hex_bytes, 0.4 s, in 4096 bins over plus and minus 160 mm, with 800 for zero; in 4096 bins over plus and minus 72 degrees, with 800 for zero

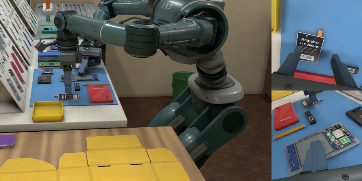R -178 469 1452, -9 43 -90, -100 -1 10, 0. L -197 450 1249, 0 100 0, -18 0 98, 58. Base. Camera 487, 2 34 94, 100 -5 0

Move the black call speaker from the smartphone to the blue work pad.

800800800800800800FFF866C3A7767FF803800D76800800800
